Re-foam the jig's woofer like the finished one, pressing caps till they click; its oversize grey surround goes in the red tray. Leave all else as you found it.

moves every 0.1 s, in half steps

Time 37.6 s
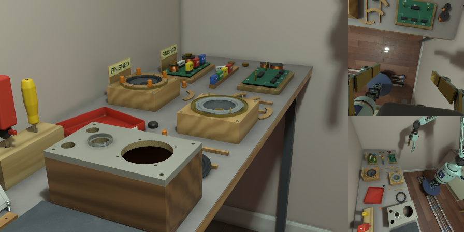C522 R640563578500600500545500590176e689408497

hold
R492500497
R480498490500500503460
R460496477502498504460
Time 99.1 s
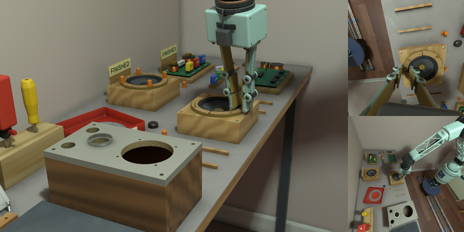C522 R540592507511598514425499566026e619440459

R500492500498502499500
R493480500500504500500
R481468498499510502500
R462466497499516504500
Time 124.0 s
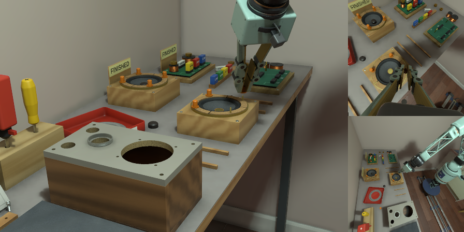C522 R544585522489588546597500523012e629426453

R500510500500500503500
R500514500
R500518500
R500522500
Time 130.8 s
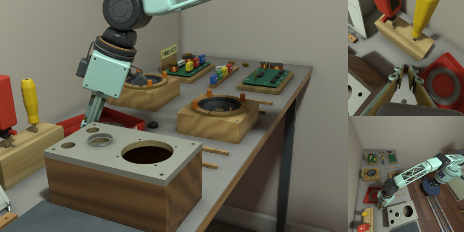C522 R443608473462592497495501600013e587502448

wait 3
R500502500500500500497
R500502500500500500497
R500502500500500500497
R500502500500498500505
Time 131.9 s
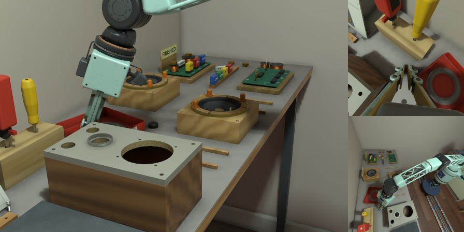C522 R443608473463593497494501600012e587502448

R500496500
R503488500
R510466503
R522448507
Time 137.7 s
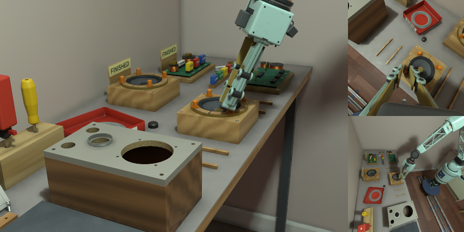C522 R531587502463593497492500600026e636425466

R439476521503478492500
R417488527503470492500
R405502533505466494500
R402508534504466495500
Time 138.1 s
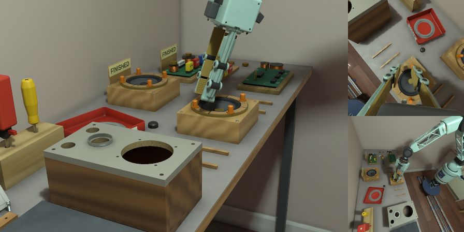C522 R515584507471595492471499596041e627436469

R403516532502468497500
R407524530503468500500
R418528526502472501500
R428532523502474501500
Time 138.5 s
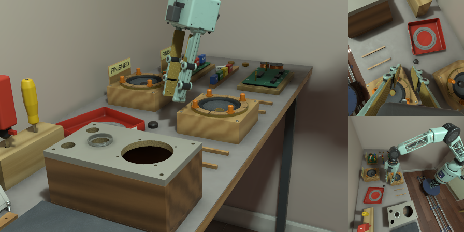C522 R496587514478597487449501586041e612461476

R433534519503476502500
R442536514502478504500
R452542514500480503500
R463544512500484503500
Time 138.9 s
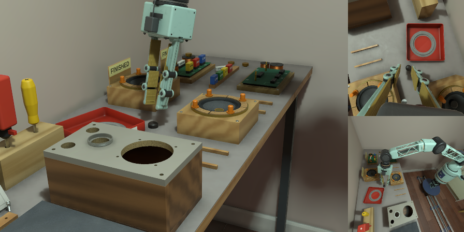C522 R485595518483597484435501576041e602488480

R476536505500490503500
R487522500499494504500
R494510501
hold
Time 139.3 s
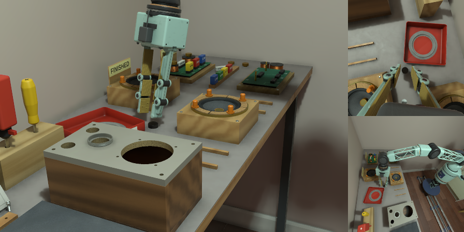C522 R481600519483597483431501572041e600499481

hold
hold
hold
R500506500
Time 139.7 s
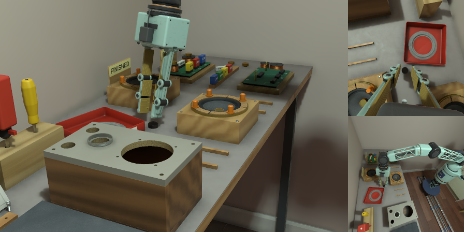C522 R481600519482597483431500572041e600498481

R501514498
R501524498
R501528498501502498500
R501528498
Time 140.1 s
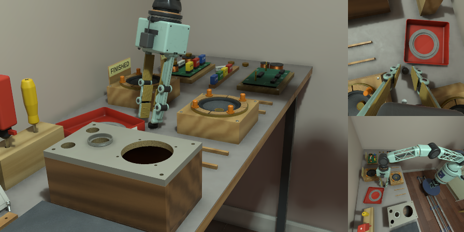C522 R482604519483597483432500573041e600499481

R501522498
R500514500
R499508502
R500504500
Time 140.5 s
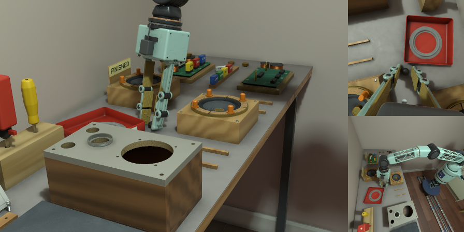C522 R482608519483597484432500573041e599501481

R500502500500500500484
hold
hold
hold
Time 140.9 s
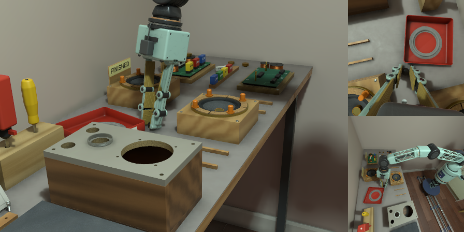C522 R482608519483597484432500573028e599501481

hold
hold
R500494500
R503482500
R508458499
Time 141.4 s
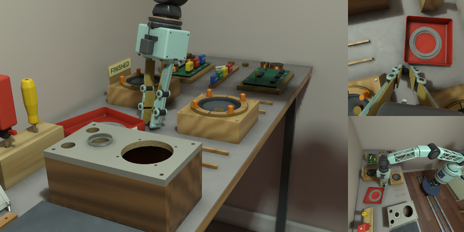C522 R482607519483597484432500573027e600499481

R518438499
R537428498
R552426497
R570432497
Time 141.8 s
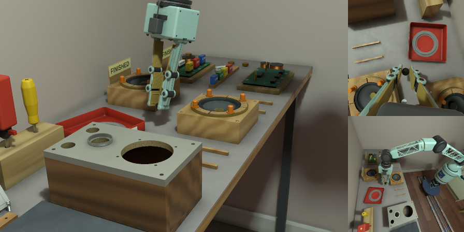C522 R489592518482597484432499573027e606479480

R580446498
R592462497
R602474497
R601492496
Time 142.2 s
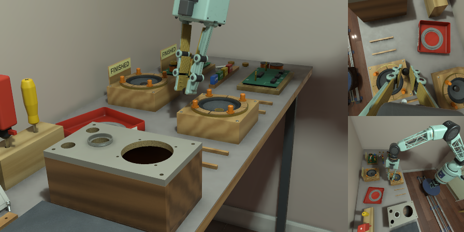C522 R509583517481597484432498573027e619453478

R594514496
R575534497
R550548497
R524542498499498494500
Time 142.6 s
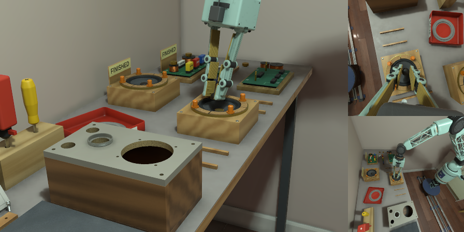C522 R525589516481597484432499573027e626443479

R509532502
R502514501
R499506502
hold
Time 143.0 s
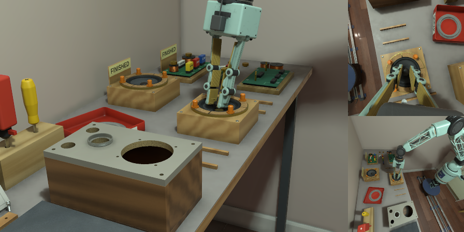C522 R526593516483597484431500573027e625446480

hold
hold
hold
R503504500
R503506500
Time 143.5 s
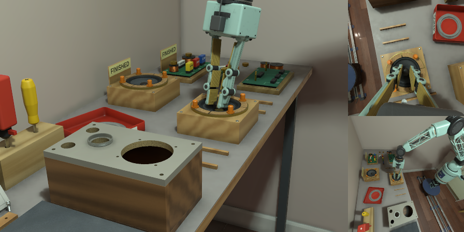C522 R526594516483597484431500573027e625446480

R502508501
R502508501
R502508501
R500506500
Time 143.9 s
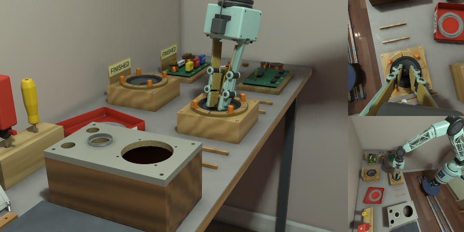C522 R527595517483597484431500573027e624447480

R500504500500500500507
R500502500
hold
hold
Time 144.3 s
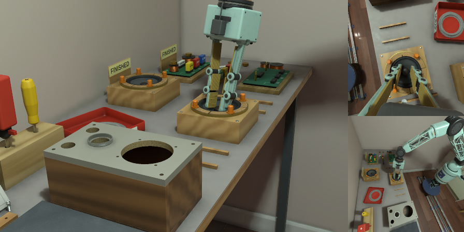C522 R527596517483597484431500573035e624447480

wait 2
R500498500
R500492500504500498500
R500488500508500493500
R500488500512500487500
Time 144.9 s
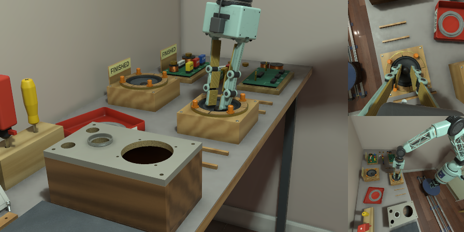C522 R527594517486598487432500573035e624446479

R500494503516500482500
R500496503520500480500
R500498503516500485500
R500498500511500488500
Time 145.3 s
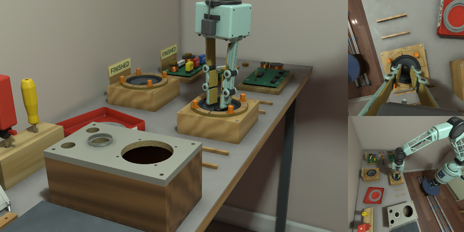C522 R527593517498600498432500573035e619448473

hold
hold
hold
R500500500502500501465
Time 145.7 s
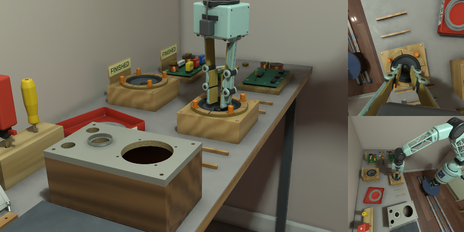C522 R527593517500600500432500573035e618449472

hold
R500500500500500500500
hold
hold
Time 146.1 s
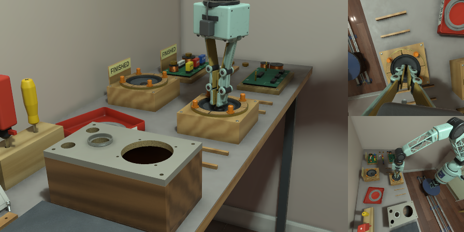C522 R527593517499600500432500573002e618449472

hold
hold
R500504500
R500506500
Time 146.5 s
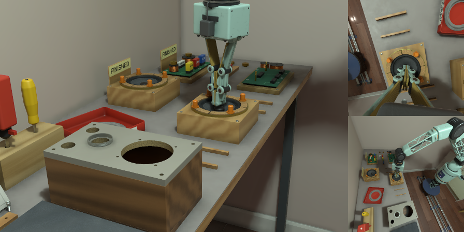C522 R527594517499600500432500573000e618449472

R498512499
R501518498
R500524500
R500528500
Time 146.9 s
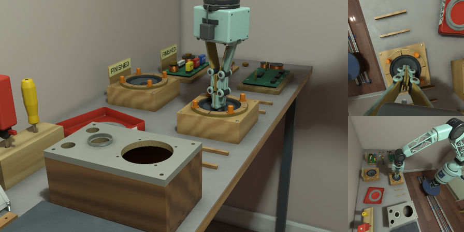C522 R527595517499600500432499573000e618450472

R501538498
R501546498
R500550500
R500554500
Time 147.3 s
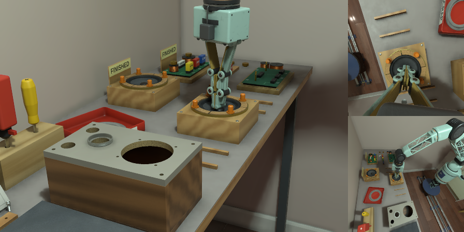C522 R527595517499600500432499573000e617450472

hold
hold
R500548500
R500540500
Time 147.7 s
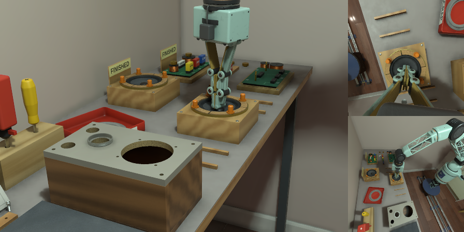C522 R527595517499600500432499573000e617450472

R501524498
R501504498
R501480498
R503454500
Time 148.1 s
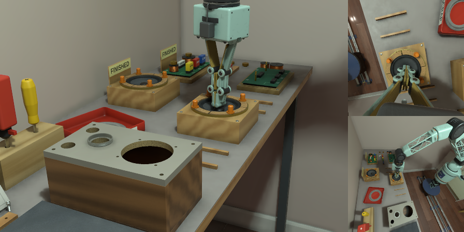C522 R527593517499600500432499573000e618449472

R506430499
R511424496498500499540
R520424490498500499540
R529424485501500498540
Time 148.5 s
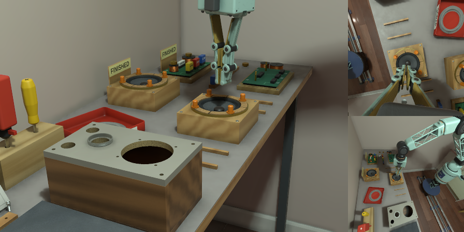C522 R530576516499600500432499573011e624439469

R544428478501500498540
R553436473498500499540
R559448472497500498540
R557460471498500496540
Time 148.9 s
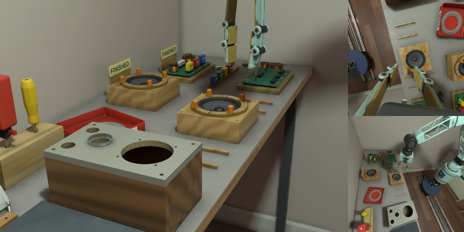C522 R542563510498600500432498573068e635424463

R544474478498500496540
R528484486500500497540
R512494494498500496540
R502500497498500496540
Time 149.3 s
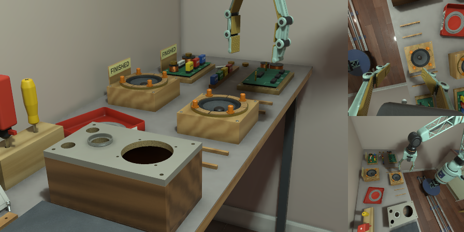C522 R547560507499600500432499573125e640418460

R499504502500500497540
R500502500498500499540
R500500500500500500529
R500500500500500500500
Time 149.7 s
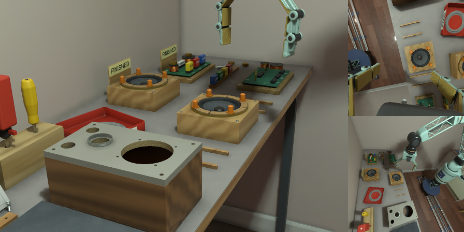C522 R547560507499600500432500573176e640418461

hold
hold
hold
hold
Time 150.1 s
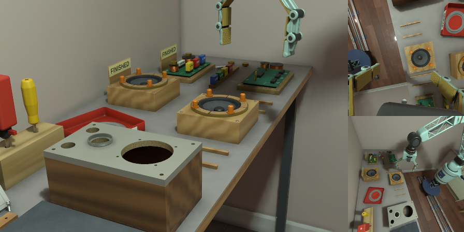C522 R547560507500600500432500573176e640418461

hold
hold
hold
hold
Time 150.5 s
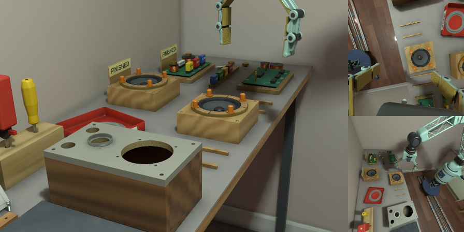C522 R547560507500600500432500573176e640418461

done
